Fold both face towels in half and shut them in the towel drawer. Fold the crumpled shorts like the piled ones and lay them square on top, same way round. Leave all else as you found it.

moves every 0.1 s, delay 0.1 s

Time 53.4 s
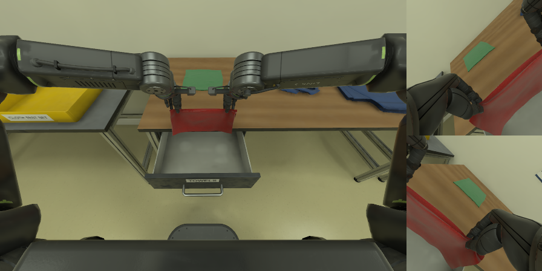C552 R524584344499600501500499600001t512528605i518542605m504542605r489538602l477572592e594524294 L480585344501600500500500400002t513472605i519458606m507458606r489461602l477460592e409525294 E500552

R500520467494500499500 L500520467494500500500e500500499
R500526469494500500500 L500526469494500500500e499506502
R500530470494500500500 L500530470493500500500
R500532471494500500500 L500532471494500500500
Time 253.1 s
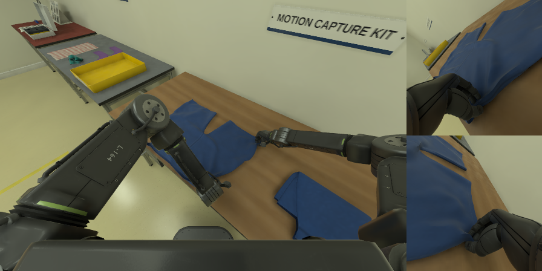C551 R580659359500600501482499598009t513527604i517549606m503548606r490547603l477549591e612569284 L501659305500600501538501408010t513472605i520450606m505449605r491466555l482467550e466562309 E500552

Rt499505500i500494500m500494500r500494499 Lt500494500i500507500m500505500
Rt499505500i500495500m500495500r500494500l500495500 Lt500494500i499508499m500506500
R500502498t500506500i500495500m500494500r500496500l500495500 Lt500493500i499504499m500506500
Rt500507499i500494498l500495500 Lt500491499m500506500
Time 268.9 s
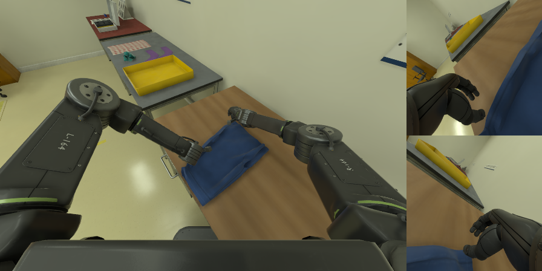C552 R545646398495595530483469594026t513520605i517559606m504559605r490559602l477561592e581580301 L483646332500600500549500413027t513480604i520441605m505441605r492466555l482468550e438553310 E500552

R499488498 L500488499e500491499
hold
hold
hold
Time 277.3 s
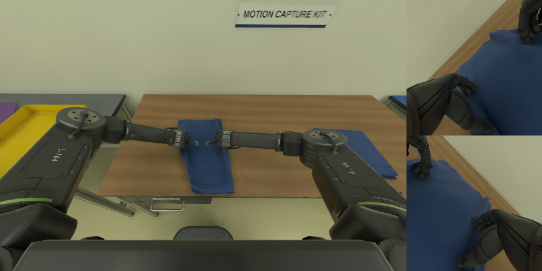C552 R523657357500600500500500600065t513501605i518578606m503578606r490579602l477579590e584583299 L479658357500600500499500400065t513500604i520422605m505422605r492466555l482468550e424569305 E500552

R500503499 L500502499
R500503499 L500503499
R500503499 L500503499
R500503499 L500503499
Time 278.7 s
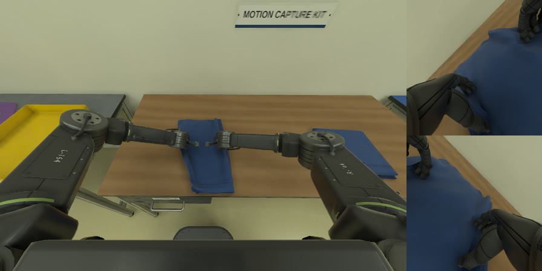C551 R523659357500600500500500600065t513501605i518578605m503578605r490578602l477578590e584584299 L479659358500600500500500400065t513500605i520422605m505422605r492466555l482468550e425571306 E500552

Rt500505500i500495500m500495500r500495500l500494500 Lt500497500i500505500m500505500
Rt500505500i500495500m500495500r500495500l500496500 Lt500496500i500505500m500505500
R500502499t500505500i500494500m500495500r500495500l500496500 Li500505500m500505500
Rt500505500m500495500r500495500l500495500 Lt500495500i500505500m500505500
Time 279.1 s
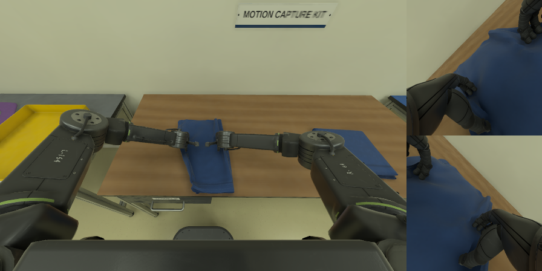C551 R523659357500600500500500600058t512504604i518574605m503574605r490572602l477568592e584584299 L479659358500600500499500400061t513500605i520427605m505426605r492466555l482468550e425571306 E500552

Rt500506500i500494500m500495500r500495500 Lt500495500i500505500m500505500
Ri500495500m500495500r500495500l500495500 Lt500495500i500505500m500505500
Rt500506500i500495500r500495500l500495500 Lt500494500i500505500m500505500
Rt500506500i500495500m500495500r500495500l500495500 Lt500494500i500505500m500505500
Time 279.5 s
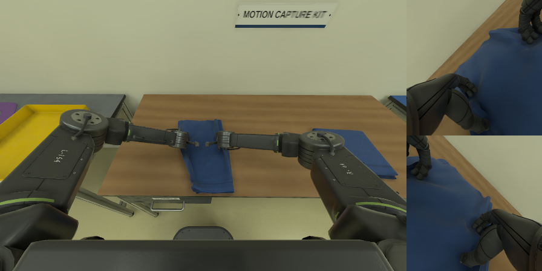C551 R523659357500600500500500600051t512506604i518570605m503570605r490566602l476563592e584584299 L479659358500600500499500400054t512497604i520431605m505431605r492466555l482468550e425571306 E500552

Ri500495500r500495500l500495500 L499503499t500494500i500505500m500505500
Rt500506500i500495500m500496500r500495500l500495500 Lt500494500i499505500m500505500
Ri500495500m500495500r500495500l501494500 Lt500494500i499505500m500505500
Rt500506500i500495500r500495500l501494500 L500502498t500494500i499505500m500505500
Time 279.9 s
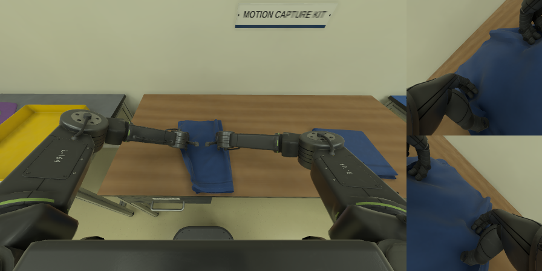C551 R523659357500600500500500600045t512509604i518566605m503567605r490560602l476556592e584584299 L479659358500600500499500400047t512495604i520434605m505435605r492466555l482468550e425571306 E500552

Rt501506500i500495500m500496500r500495500l500494500 Lt500494500i500505500m500505500
Rt501506500i500495500m500496500r500495500l500495500 Lt500494500i500506500m500505500
Rt500506500i500495500m500496500r500495500l500495500 Lt500494500i500506500m500505500
Rt500507500i500495500m500496500r500495500l500494500 Lt501494500i500506500m500505500
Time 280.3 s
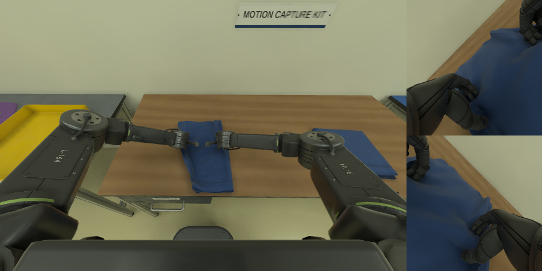C551 R523659358500600500500500600039t512511604i518563605m503563605r490554602l477549592e584584299 L479659358500600500499500400040t512492604i520438606m505440605r492466555l482468550e425571306 E500552

Ri500495500m500496500r500494500l500494500 L499503499t501494500i500507499m500505500
Rt500507500i500494500m500496501r500494500l500494500 Lt500494500i500507499m500505500
Rt500508500i500494500m500496501r500494499 Lt500494500i500507499m500505500
Rt500508500i500494500m500495501r500493499 Lt500494500m500505500
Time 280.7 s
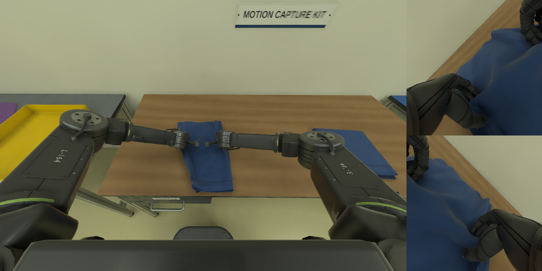C551 R523659358500600500500500600032t512514605i518559606m503558605r490549603l476543592e584584299 L479659358500600500499500400032t512489604i520444605m505446605r492466555l482468550e425571306 E500552

Rt500509500i500493500m500495500r500493499 L500502499t500494500i499505500m500505500
Rt500505499i500493499m500494499 Lt500493500i499505500m500505500
R500502499i500493499m500494499r500494499 L500503499t500493500i500505500m500505500
Ri500493499m500495500 Lt500492500i500506500m500505500
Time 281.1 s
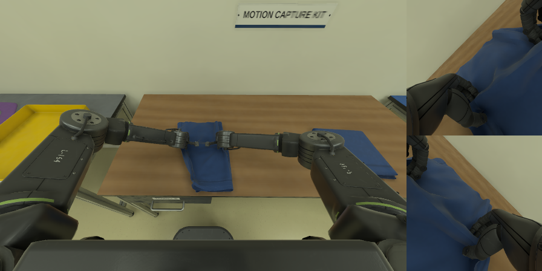C551 R523659358500600500500500600023t512517605i518553606m503552605r489543603l477540592e584584300 L479659358500600500499500400025t512487605i520448606m505451605r492466555l482468550e425571306 E500552

Rm500495500 Lt500497500i500506500m500506500
Ri500494500m500495500 Li500507500m500506500
Ri500494500m500495500r501498500 Li499508499m500507499
Ri500493499m500495500 L500503498i499509498m500505499
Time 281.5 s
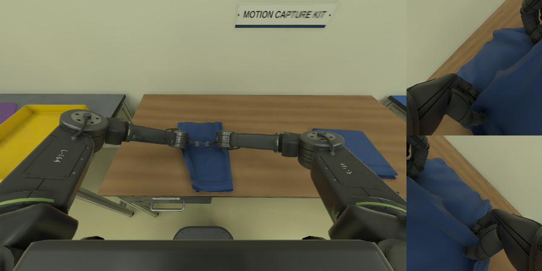C551 R523659357500600500500500600018t512517605i518548606m503547605r489540602l477540592e584584299 L479659358500600500500500400021t512487605i521453607m506455606r492466555l482468550e425571306 E500552

Ri500491498m500494500 Lt501487499m499505498
Rm500494500 Lt502474494i497510495m499509494r500500498l500499498
Rt501512498i499495498m501498498 L499502498t504463488i495514493m498514491l501500498
Rt502525494i498490496m501496497 Lt504461485i494516492m497516490r500500497
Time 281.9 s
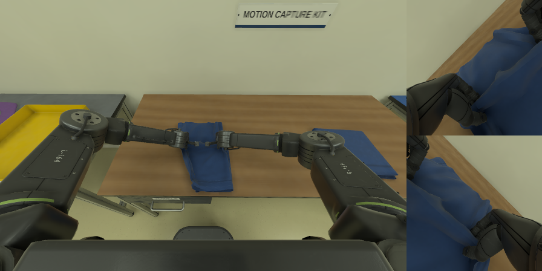C551 R523659357500600500500500600013t512516605i518542606m503542606r490539603l477540592e584584299 L479659358500600500500500400013t512485605i520459605m506459605r492466555l482467550e425571306 E500552

Rt504536487i498484492m501493495 L499502499i495514493m497513492l501500498
R501502499t504536485i498482491m501492495 Lm498514492r500500498
Lt503467486i494515492m497515491r500500498l500500498
Rm500491496 Lr500500498l500500498
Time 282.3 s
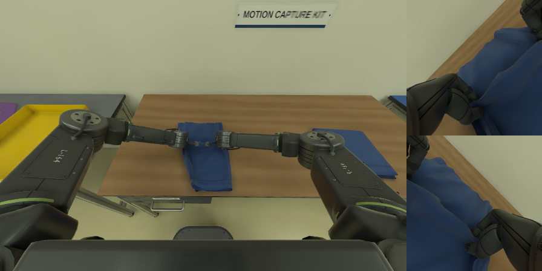C551 R523659357500600500500500600004t512524604i517541605m504541605r490539603l477540592e584584300 L479659358500600500499500400004t513478604i519462604m505462604r492466552l483467547e425571306 E500552

Rt504533485 L500503499t503466486r500500498
Ri498482490 Lt504465485r499500498l500500498
Rm498491495 Lr499500498
R500503500t504534485m498490495 Ll500499498
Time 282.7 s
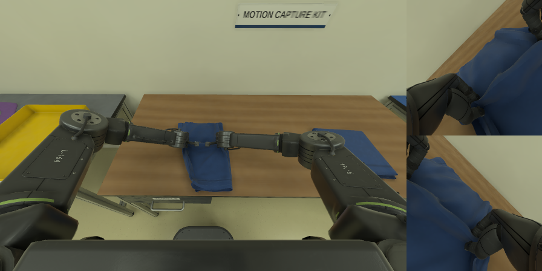C551 R523659357500600500500500600003t513524604i518540605m506540605r490539603l477540592e584584300 L479659358500600500499500400003t513478604i520462604m505462605r492466549l482467545e425571306 E500552

Lr500499498
R500502500i498481490
L499502499l500499499
Lr500499499
Rt504534484m503490495 L499503499
Lr500499500
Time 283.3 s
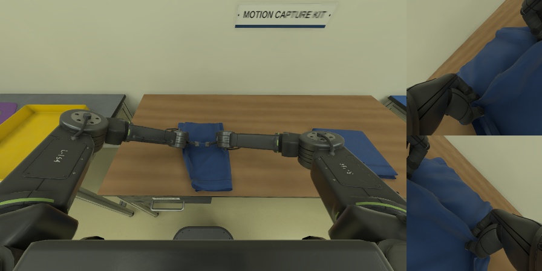C551 R523659357500600500500500600002t513525604i517540605m502539605r490539603l477540592e584584300 L479659358500600500499500400003t513478604i520462604m505462605r492464547l482465543e425571306 E500552

hold
hold
L500502499
hold
L500503499500500500500
hold
hold
L499502499
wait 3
R501498500 L500498499
R501493500 L500493499
R501486500 L500487499
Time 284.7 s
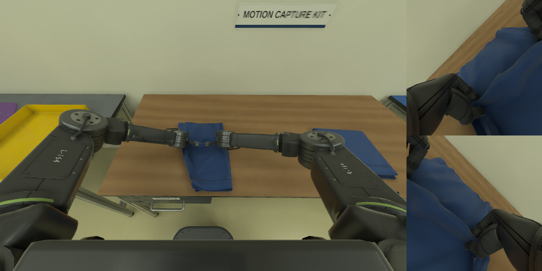C551 R523659357500600500500500600002t513525604i517541605m502539605r490539603l477540592e584584299 L479659358500600500499500400003t513478604i520462604m505462605r492464547l482465543e424570306 E500552

R500480499 L500481499
R501476499 L500476499
R500474499 L500475498
R501475499 L500475498e496483501
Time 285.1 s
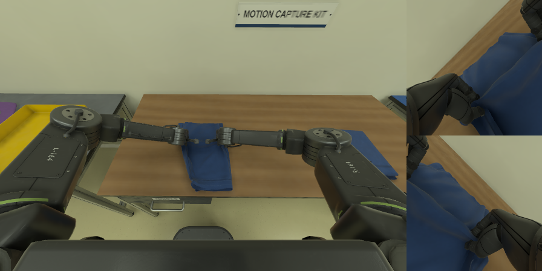C552 R524653357500600500501500600002t513526604i517541605m502539605r490539603l477540592e586581299 L479653357500600500499500400003t513478604i520462604m505462605r492464547l482465543e423567305 E500552

R500475499 L500476499e496481501
R501477499 L500477499
R501479499 L500479499
R500482499 L500482499
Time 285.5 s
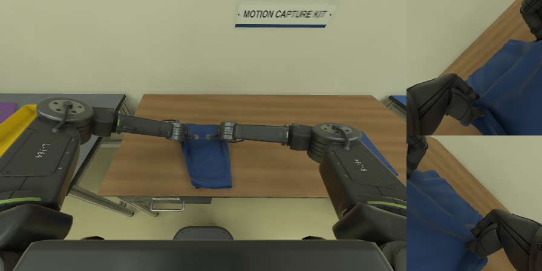C552 R524645357500600500500500600002t513526604i517541605m502539605r490539603l477540592e588577300 L479645357500600500499500400003t513478604i520462604m505462605r492464547l482465543e421562305 E500552

R500486499 L500486499
R500491500 L500491499
hold
hold
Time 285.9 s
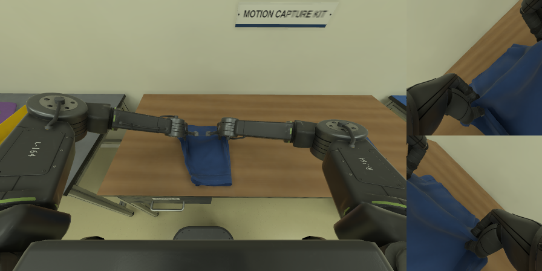C552 R524641357500600500500500600002t513526604i517541605m502539605r490539603l477540592e589574300 L480641357500600500499500400003t513478604i520462604m505462605r492464547l482465543e420558305 E500552

hold
hold
R500494498 L499495499
R500489498 L499489499
R500482498 L500482498
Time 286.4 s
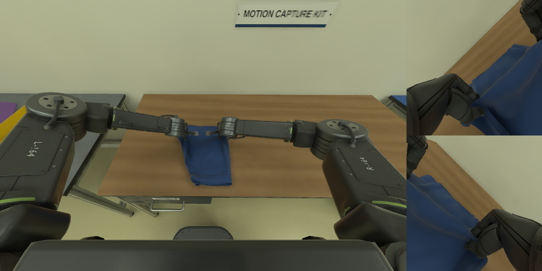C552 R524640357500600500500500600002t513526604i517541605m502539605r490539603l477540592e589574300 L479640357500600500499500400003t513478604i520462604m505462605r492464547l482465543e420558305 E500552

R500477498 L500477498
R500473497 L500474497
R500472497e502490501 L500472497e497482498
R500472496e504485501 L500472496
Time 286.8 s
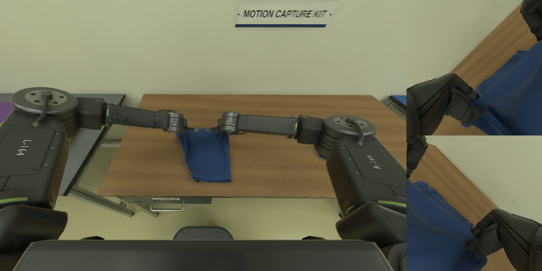C552 R524633357500600500500500600002t513526604i517541605m502539605r490539603l477540592e590571300 L479633357500600500499500400003t513478604i520462604m505462605r492464547l482465543e418555304 E500552

R500472496 L500472496
R500473495e503481502 L500473496
R500473495e502475503 L500473496
R500473495e502470503 L500473495
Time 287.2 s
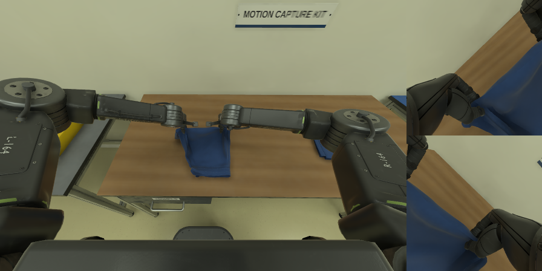C552 R524624356500600500500500600002t513526604i517541605m502539605r490539603l477540592e592566300 L479624356500600500500500400003t513478604i520462604m505462605r492464547l482465543e416549303 E500552

R500473495e500470503 L500473495
R500472494e500473502 L500472495
R500473494e500474501 L499473494e497491497
R500473493e500472500 L500473494e497485496
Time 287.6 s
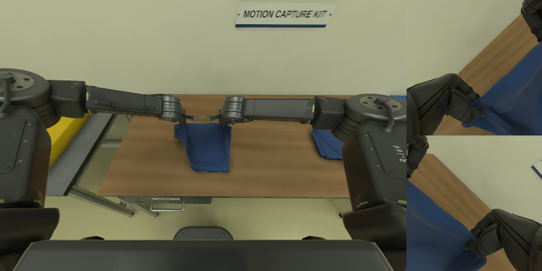C552 R524615354500600500500500600002t513526604i517541605m502539605r490539603l477540592e593556301 L479615355500600500500500400003t513478604i520462604m505462605r492464547l482465543e414544302 E500552

R500473493e499469499 L500473493
R500473492e499469498 L500473492
R501473492e500473497 L500474491
R500473491e500474496 L500474490
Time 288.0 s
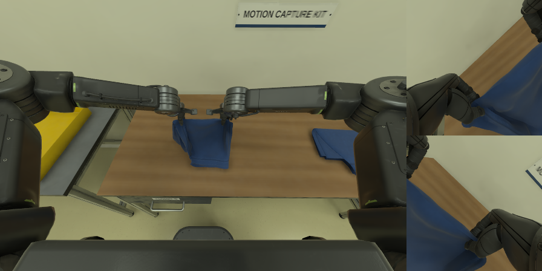C552 R524607352500600500500500600001t513526604i517541605m502539605r490539603l477540592e593547301 L479607353500600500499500400003t513478604i520462604m505462605r492464547l482465543e413539300 E500552

R500473490e500473495 L499474490
R500474489e499475495 L500474489
R500474489e499474494 L500474489
R500474488e499474493 L500474489
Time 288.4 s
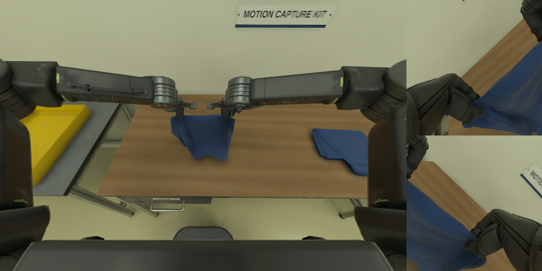C552 R524598349500600500500500600001t513526604i517541605m502539605r490539603l477540592e593538299 L479598350500600500499500400003t513478604i520462604m505462605r492464547l482465543e411534298 E500552

R501475488e500476492 L500475488
R500475487e499475491 L500475488
R500475487e499474490 L500475486
R500475486e499477490 L500475486e499482492
